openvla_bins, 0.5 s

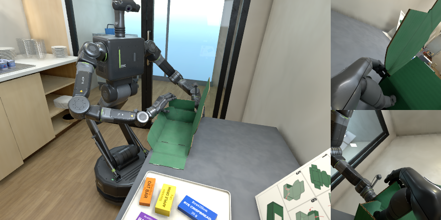R 27 -36 1108, 70 10 70, 25 -96 -12, 73, tips 15 2 124, 21 89 126, 4 89 125, -12 89 121, -28 92 108. L 163 25 1119, -65 55 -53, -76 -36 55, 56, tips 14 -15 125, 24 -87 126, 6 -84 125, -10 -42 60, -21 -40 54. Base. Camera 557, 5 -90 -43

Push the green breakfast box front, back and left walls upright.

128 128 127 128 128 128 212 128 131 129 128 129 128 128 129 128 128 131 128 128 130 127 128 128 128 128 128 128 140 128 129 128 128 128 128 128 128 128 128 129 130 128 128 130 128 128 128
